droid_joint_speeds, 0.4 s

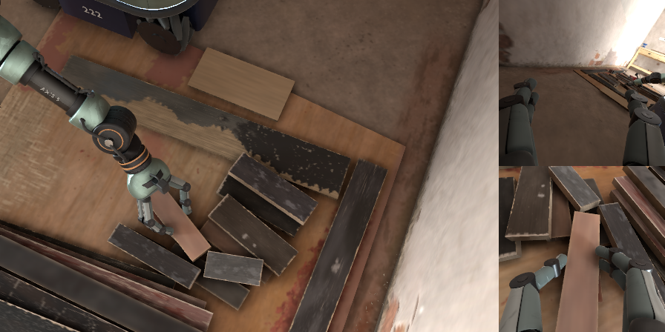R joints -28 41 84 3 -24 136, 375 -563 44, 60 -32 -73, -35 -93 13, 42, tips 0 -30 146, 12 28 146, -12 31 147. L joints -20 34 82 136 -60 -9, 408 271 176, 59 -81 -7, -75 -57 32, 126, tips 0 75 145, 12 -74 147, -12 -74 147. Torso joints 67. Camera 584 -749 1085, -10 32 -94, 92 39 3

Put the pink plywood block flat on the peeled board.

[-0.11, 0.14, 0.17, 0.00, -0.09, 0.16, 0.87, 0.000, 0.037, -0.012, 0.000, -0.033, -0.007, 0.000, -0.041, -0.010, 0.00, 0.00, 0.00, 0.00, 0.00, 0.00, 0.00, 0.000, 0.000, 0.000, 0.000, 0.000, 0.000, 0.000, 0.000, 0.000, 0.000]
